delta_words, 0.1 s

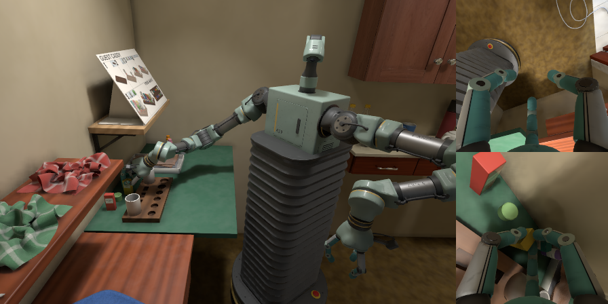R -449 626 1000, -76 65 7, -25 -38 89, 15, tips 0 -19 146, 9 5 144, -15 10 147. L 374 607 537, 0 100 0, 8 0 -100, 60, tips 0 38 146, 33 -19 146, -33 -19 146. Base. Camera 1511, 2 43 90, 100 -4 0

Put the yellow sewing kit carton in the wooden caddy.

R right 1 up 18 close 15t500503499i501501500m503495498 L right 0 close 1t500500500i500500500m500500500 B500500500
